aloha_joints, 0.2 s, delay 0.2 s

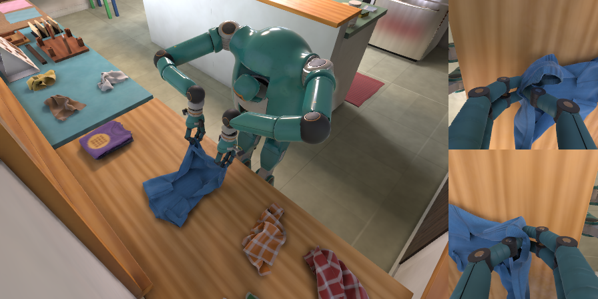R joints 75 44 -69 115 -112 88 83, 406 -71 893, 17 3 -99, -99 -2 -17, 0, tips 0 -4 142, 12 6 144, -12 6 144. L joints 92 54 -92 119 -105 69 88, 405 116 891, 18 -2 -98, 98 1 18, 0, tips 0 6 142, 12 -8 145, -12 -7 144. Torso joints 486. Base. Camera 885 624 1761, -46 -48 -74, -72 69 0
[1.606, 0.942, -1.605, 2.075, -1.825, 1.200, 1.535, 0.00, 0.000, 0.006, 0.142, 0.012, -0.008, 0.145, -0.012, -0.007, 0.144, 1.302, 0.761, -1.199, 2.003, -1.954, 1.538, 1.457, 0.00, 0.000, -0.004, 0.142, 0.012, 0.006, 0.144, -0.012, 0.006, 0.144, 0.486, 0.000, 0.000, 0.000]

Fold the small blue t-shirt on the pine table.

[1.557, 0.920, -1.646, 2.208, -2.063, 1.225, 1.734, 0.00, 0.000, -0.015, 0.129, 0.012, 0.010, 0.136, -0.012, 0.011, 0.135, 1.245, 0.774, -1.260, 2.156, -2.141, 1.548, 1.606, 0.00, 0.000, 0.015, 0.129, 0.012, -0.012, 0.135, -0.012, -0.011, 0.135, 0.486, 0.000, 0.000, 0.000]
